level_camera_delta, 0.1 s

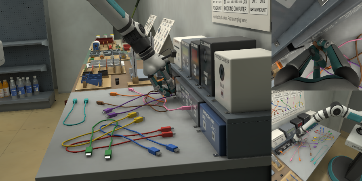R 110 331 1398, 50 87 3, -86 50 -7, 30, tips 0 28 100, 13 -3 148, 13 20 150, -10 13 148, -12 -1 148. Base. Camera 379, -2 23 97, 100 7 0

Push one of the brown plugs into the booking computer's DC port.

R507498502502500485486t500500500i490501495m491489494r502494496l510496496
